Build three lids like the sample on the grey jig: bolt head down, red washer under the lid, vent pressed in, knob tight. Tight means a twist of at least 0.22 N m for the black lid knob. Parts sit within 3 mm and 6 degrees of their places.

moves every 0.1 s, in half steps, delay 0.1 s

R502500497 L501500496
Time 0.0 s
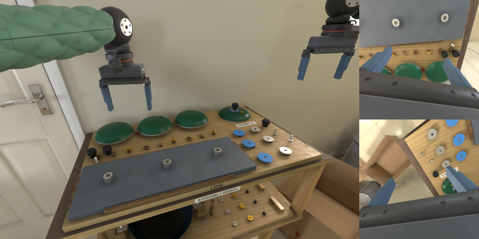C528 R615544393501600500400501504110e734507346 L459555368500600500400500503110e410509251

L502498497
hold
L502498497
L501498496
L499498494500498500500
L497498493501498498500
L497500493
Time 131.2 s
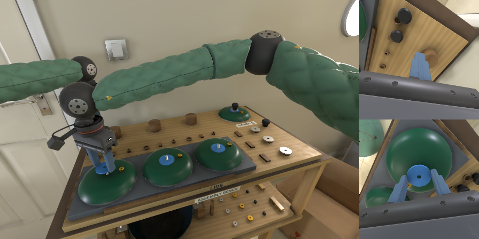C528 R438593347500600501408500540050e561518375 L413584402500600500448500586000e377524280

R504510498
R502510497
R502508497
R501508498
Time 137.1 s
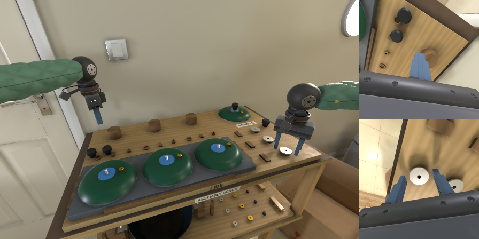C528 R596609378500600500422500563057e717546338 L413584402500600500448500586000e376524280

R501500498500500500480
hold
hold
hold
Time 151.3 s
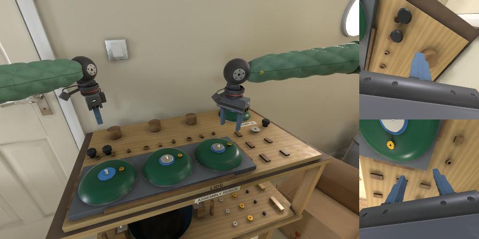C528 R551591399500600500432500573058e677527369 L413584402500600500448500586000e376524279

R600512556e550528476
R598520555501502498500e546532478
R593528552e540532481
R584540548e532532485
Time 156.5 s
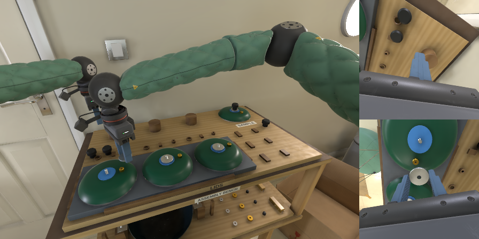C528 R447590352500600500434500576041e571514377 L413584402500600500448500586000e377524280

R442512468
R464516478
R483510489
hold
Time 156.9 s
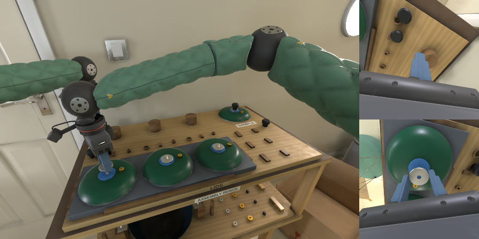C528 R438593347500600500434500576041e561516374 L413584402500600500448500586000e377523280

hold
R503498499
hold
R501504498
R501508498
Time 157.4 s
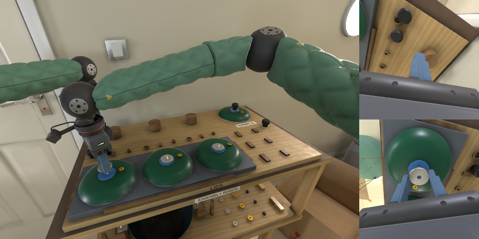C528 R438593347500600500434500575041e561516374 L413584402500600500448500586000e377523280

R502510497
R504510498
R504508498
R503506499
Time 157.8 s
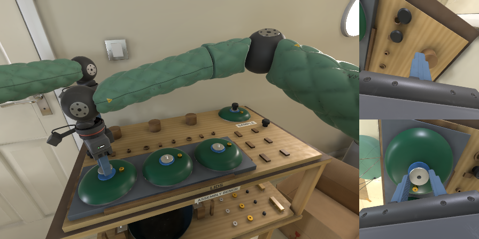C528 R438595347500600500434500575041e560518375 L413584402500600500448500586000e377523280

hold
hold
hold
hold
R503506499
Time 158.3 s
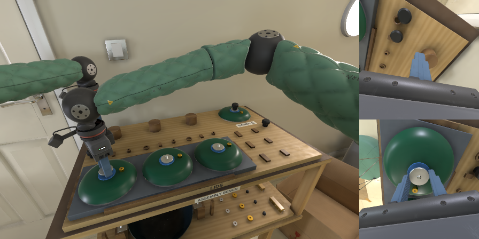C528 R438596347500600500434500575041e560518375 L413584402500600500448500586000e377523280

R503512499
R502512497
R502506497500500500514
hold
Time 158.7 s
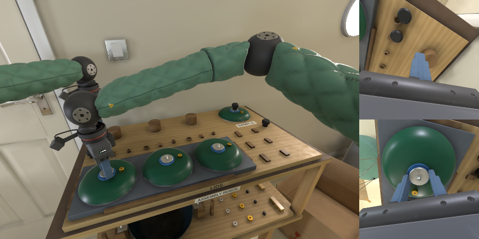C528 R438599347500600500434500576042e560519375 L413584402500600500448500586000e377523280

hold
hold
R503496499 L502498497500498500540
R508480503 L500502490500494500540
R517464507 L496508481500486500540
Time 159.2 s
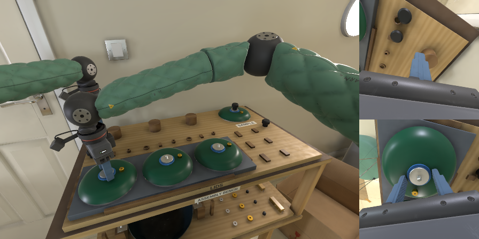C528 R438598347500600500434500575055e561519375 L413584402500600500447500585006e376524279

R541460518 L493514471500478500534
R566466531500500500496e551496518 L492520463500472500500
R586476544e571500524 L489524456500468500500
R595484548e578508527 L488526453500464500500
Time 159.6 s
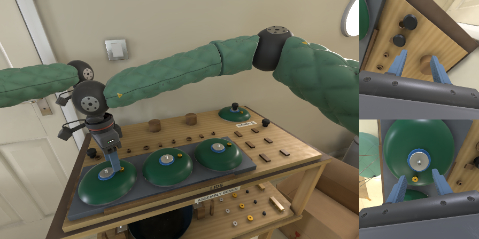C528 R447591352500600500434500576055e573514378 L411588395500600500434500575051e373526273

R601492550e586512527 L487530452500462500500
R600498549e583514523 L487534455500462500500
R600500549e587518521 L488536460500464500500
R600500549e585520517 L490534469500470500500
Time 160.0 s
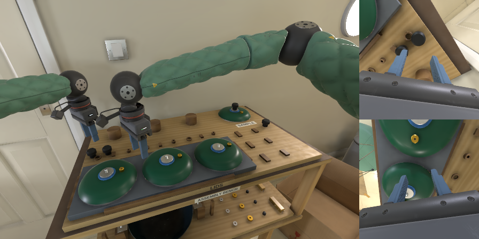C528 R471590364500600500434500575051e595514383 L407596385500600501415500552051e369529264

R600500549e586516513 L496528481500476500500
R600500549 L498522489500482500500
R600500549 L502510497
R601502550
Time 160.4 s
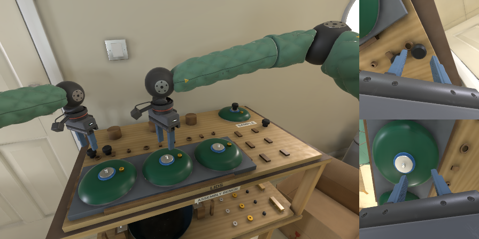C528 R488590373500600500434500575051e617516384 L406601383500600501409500541051e367531262

R600502552e585522500
R600500549e578518495
R601498550e583518492
R598500548
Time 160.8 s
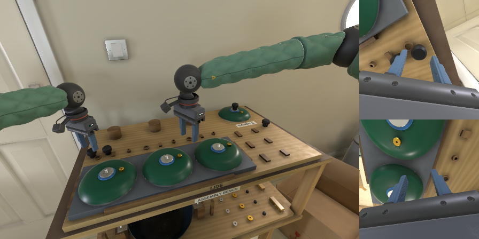C528 R509591383500600500434500575051e638518382 L406601383500600501409500541051e367531262

R600502549 L502498497
R598502548
R600500549e573522482
R601500550e568518479
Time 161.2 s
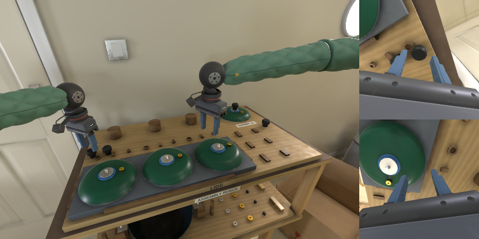C528 R532592395500600500434500575051e658523377 L406601383500600501409500541051e367531262

R601500550e566522477
R600502549e563526478
R599500551e559524477
R600500552e557526476
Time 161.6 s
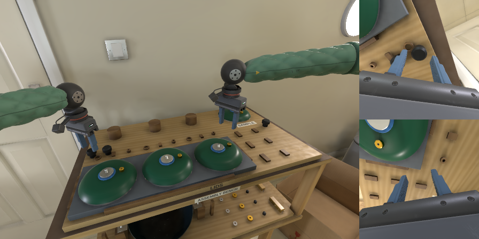C528 R550592404500600500434500575051e676527370 L406601383500600501409500541051e367531262

R600500549e550524476
R601502550e549524475
R601502550e547522474
R600502549e540522477
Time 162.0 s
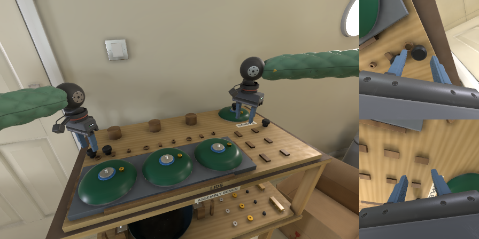C528 R571593415500600500434500575051e689531362 L406601383500600501409500541051e367531262

R600504549e537522477
R600510549e534524479
R589518544e525524485
R574526536e515522493
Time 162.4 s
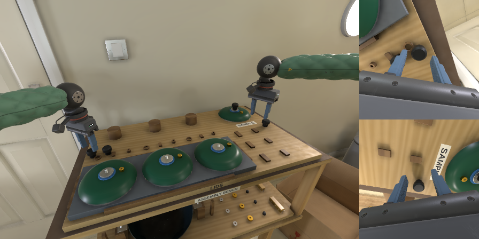C528 R593595426500600500434500575051e700536354 L406601383500600501409500541051e367531262

R552532523e504518501
R531532514
R514520505
R504506501
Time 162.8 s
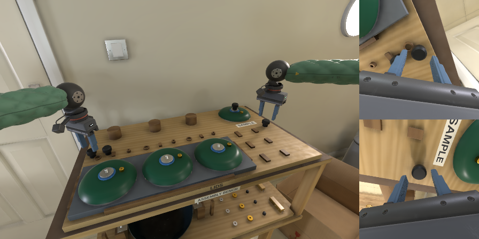C528 R601601430500600500434500575051e703539352 L406601383500600501409500541051e367531262

hold
hold
hold
L503514499
L503530499499498502500e506510526
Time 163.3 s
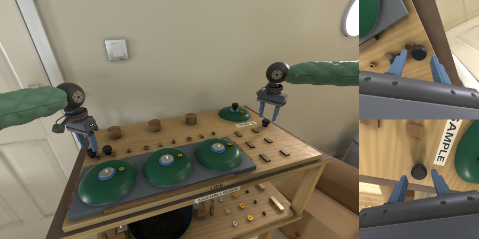C528 R601601430500600500434500575051e703539352 L406602383500600501409500541051e367532262

L501532498e506510526
L502516497500500500477
L502504497
hold
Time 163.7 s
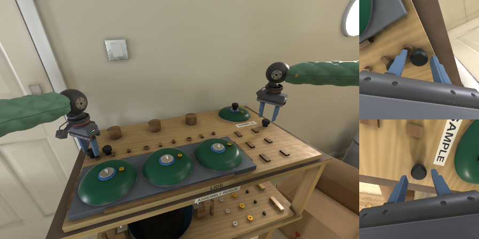C528 R601601430500600500434500575051e703539352 L406607383500600500409500540036e367533262

hold
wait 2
L503494499500498500500
L504482498500492500490
L506464495500484500500
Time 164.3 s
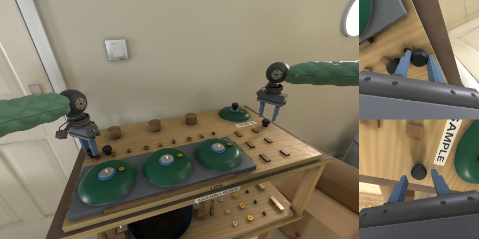C528 R601601430500600500434500575051e703539352 L406606383500600500408500538035e367532262

L516450484500472500500
L525444474500460500500e504480498
L537446460500450500500e502478489
L545450448500444500500e500484486
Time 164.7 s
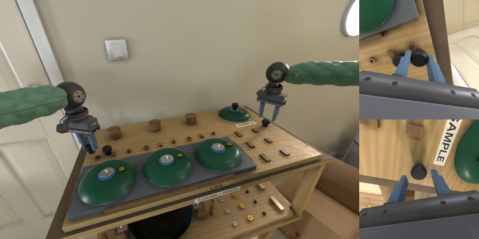C528 R601601430500600500434500575051e703539352 L411596378500600501401500513034e367528258

L552460441498442499500e498488482
L555466438498442499500e500488486
L556474439498444499500e501490488
L557478437500444500500e499492484
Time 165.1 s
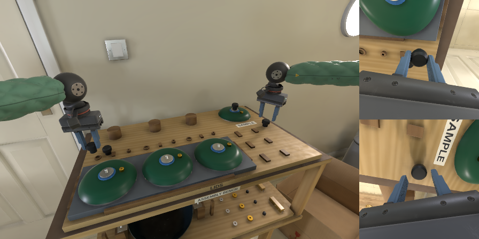C528 R601601430500600500434500575051e703539352 L421589365500600500404500471034e366525251

L557480437500444500500e499492484
L558482436500442500500
L555488441498448499500
L549494446498454499500
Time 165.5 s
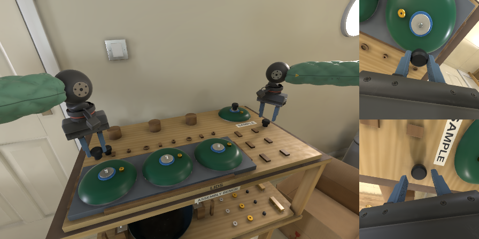C528 R601601430500600500434500575051e703539352 L433586353500600501423500437034e365523246

L537506460498462499500
L524512475500472500500
L512510489500486500500e502498511
hold
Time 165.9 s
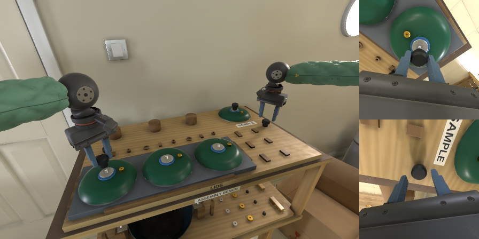C528 R601601430500600500434500575051e703539353 L438588347500600500437500422034e365524244

hold
hold
L503502499
L504506498
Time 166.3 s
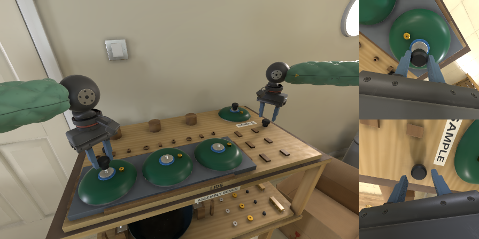C528 R601601430500600500434500575051e703539352 L438589347500600500437500422034e365523244

L504508498
L501508498
L501510498
L503510499
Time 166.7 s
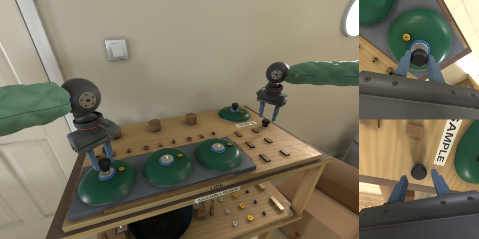C528 R601601430500600500434500575051e703539352 L438591347500600500437500422034e365524244

L504506498
hold
hold
R501518498
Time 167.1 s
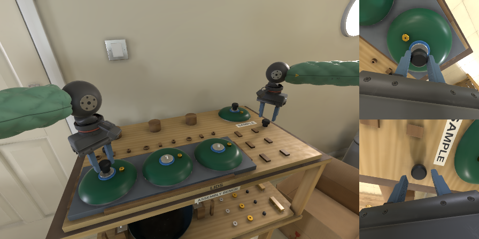C528 R601601430500600500434500575051e703539352 L438592347500600500437500422034e365524244

R499534497
R502532497
R501518498500500500477
hold
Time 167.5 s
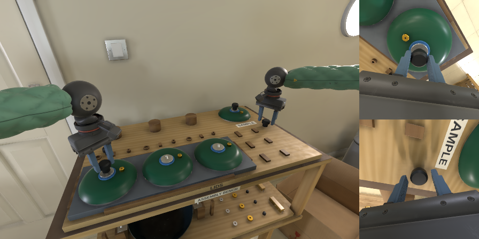C528 R600607429500600500434500575045e703541353 L438592347500600500437500422034e365524244

hold
hold
R504496498502498501500
R502482497502492501500 L503500499
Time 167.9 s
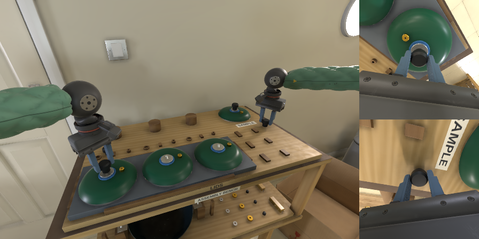C528 R600607429500600500434500575035e703541353 L438592347500600500437500422034e365525244

R497464493500484500490
R486450485500474500500
R471446475500464500500e472474520
R456452462500456500500
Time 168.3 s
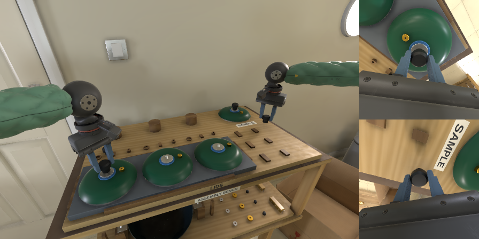C528 R596597426500600500420500559034e702538353 L438592347500600500437500422034e365525244

R445456453500452500500
R438466445500448500500
R437472447500450500500
R434478445497450501500e455484534
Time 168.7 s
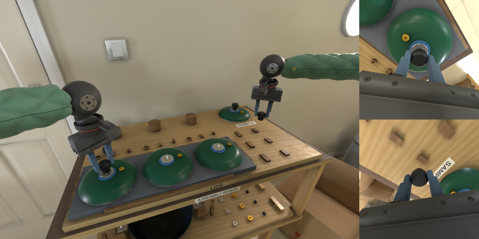C528 R582590415500600501404500527034e697535356 L438592347500600500437500422034e365525245

R433480442497448501500e449480535
R433484442500448500500e449484535
R433486442502450501500e449488535
R433490442499450502500e445490538
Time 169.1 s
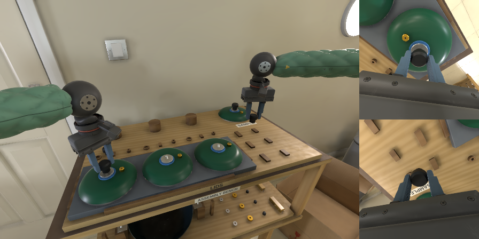C528 R568587403500600501401500489034e690531361 L438592347500600500437500422034e365525245

R432490444499450502500e440488539
R432492444500450500500e437488539
R431492441500448500500e431490540
R431494441500448500500e431494540
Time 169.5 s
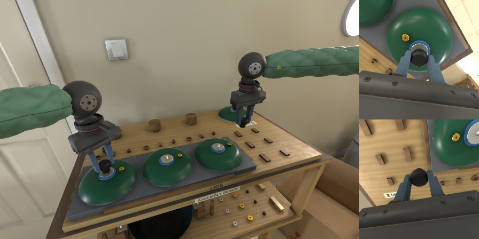C528 R553586392500600500411500454034e680528368 L438592347500600500437500422034e365525245

R431494441499448502500e427496540
R433496442499448502500e425496539
R435498443500450500500e424496537
R440502447500454500500e423498535
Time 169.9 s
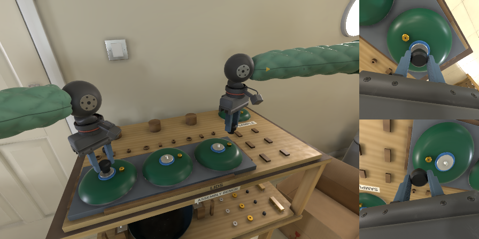C528 R540586382500600500431500428034e667526374 L438592347500600500437500422034e365524245

R445506453500458500500
R460508466499468502500
R474512478499478502500
R489510488499488502500
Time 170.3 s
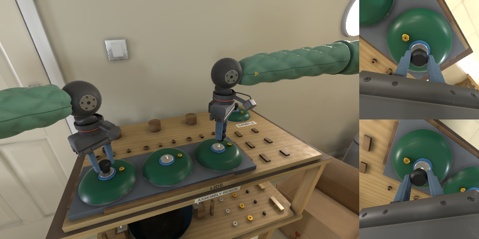C528 R531588374500600500450500413034e658526378 L438592347500600500437500422034e365524245

hold
hold
hold
R503504499
R503508499
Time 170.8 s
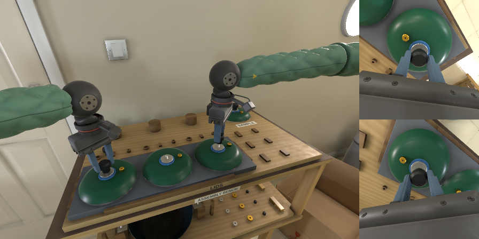C528 R530588374500600500452500412034e657527379 L438592347500600500437500422034e365524245

R504512498
R504510498
R503512499
R503510499
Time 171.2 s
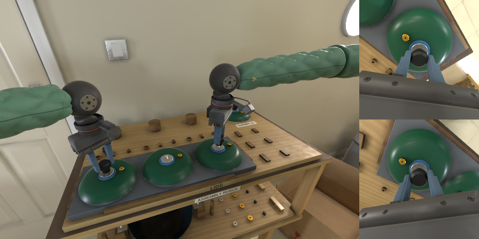C528 R530591374500600500452500412034e657528379 L438592347500600500437500422034e365524245

hold
hold
R501500498500546500500e485492504 L504500498500538500500
R501502498500592500500 L503500499500576500500
